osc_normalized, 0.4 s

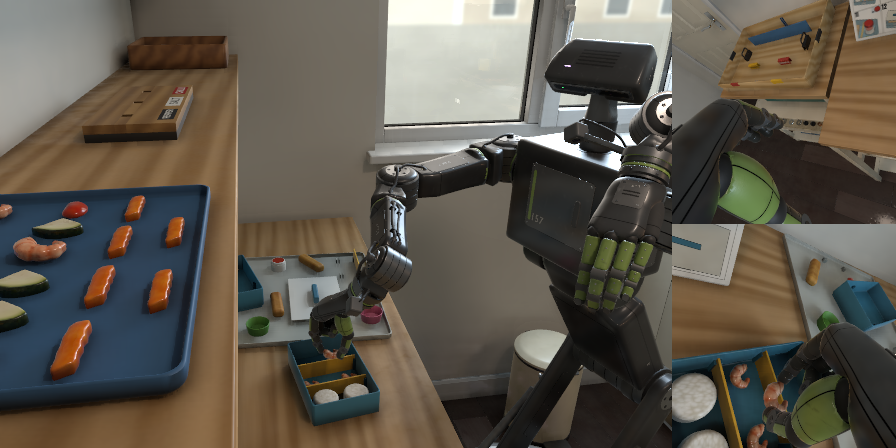R 597 -38 87, 0 0 -100, 62 -79 1, 14, tips 15 27 124, 15 68 126, 6 43 70, -10 40 62, -22 40 56. L 376 335 375, -1 1 -100, -90 -43 0, 96, tips 15 12 123, 21 -106 124, 4 -106 125, -13 -107 122, -28 -104 102. Base. Camera 976 778 740, -40 -83 -40, -90 43 0

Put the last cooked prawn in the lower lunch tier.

[-0.003, -0.003, -0.060, 0.000, 0.000, 0.000, 1.00, 0.000, 0.000, 0.000, 0.000, 0.000, 0.000, 0.000, 0.000, 0.000, 0.000, 0.000, 0.000, 0.000, 0.000, 0.000, 0.000, -0.002, 0.000, 0.000, 0.000, 0.000, -1.00, 0.000, 0.000, 0.000, 0.000, 0.000, 0.000, 0.000, 0.000, 0.000, 0.000, 0.000, 0.000, 0.000, 0.000, 0.000, 0.000, 0.000, 0.000]
